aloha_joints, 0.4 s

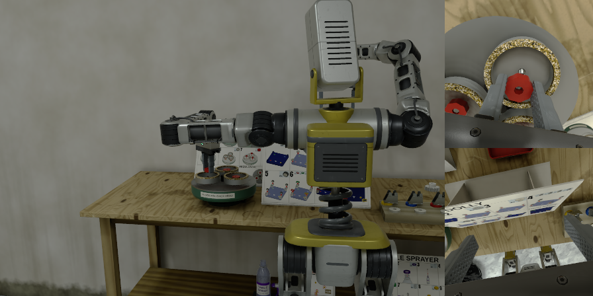R joints 137 5 -125 65 -37 90 -136, 478 -42 382, 1 0 -100, 0 -100 0, 110. L joints 37 86 -36 102 87 -91 149, 367 466 146, 0 0 -100, 72 70 0, 31. Torso joints 451. Base. Camera -1278 116 594, 96 17 -21, 17 -99 -3
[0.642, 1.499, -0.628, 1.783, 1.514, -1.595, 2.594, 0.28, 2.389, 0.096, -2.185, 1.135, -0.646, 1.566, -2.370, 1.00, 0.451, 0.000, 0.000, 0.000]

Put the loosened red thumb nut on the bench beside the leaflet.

[0.723, 1.429, -0.640, 1.980, 1.505, -1.696, 2.670, 0.01, 2.389, 0.095, -2.184, 1.132, -0.646, 1.568, -2.371, 1.00, 0.450, 0.000, 0.000, 0.000]
